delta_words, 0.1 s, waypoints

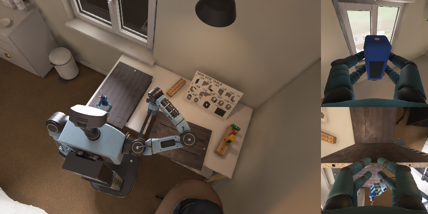R 58 1268 537, 0 100 0, -34 0 -94, 12, tips 19 -14 131, 19 14 131, -19 14 131, -19 -14 131. L -313 1497 692, 1 -26 97, -100 2 1, 34, tips 18 27 131, 19 -23 129, -19 -24 129, -19 27 132. Base. Camera 2448, 7 91 40, 100 -8 0

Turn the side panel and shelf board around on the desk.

R down 10 near 1 close 1i500500500m500500500r500500500 L up 1 near 1 tipaway 0 close 14t501458479i501551453m501551454r501444460 B500500499
